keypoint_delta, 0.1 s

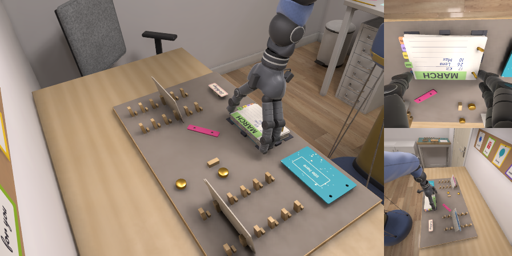R 140 519 588, -23 97 -11, 44 1 -90, 151, tips 0 -92 175, 15 76 179, -15 86 180. Base. Camera 571, -2 67 75, 100 3 0

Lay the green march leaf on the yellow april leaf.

R500497499497500505501501497t500494499i500513500m500509495 B500500500
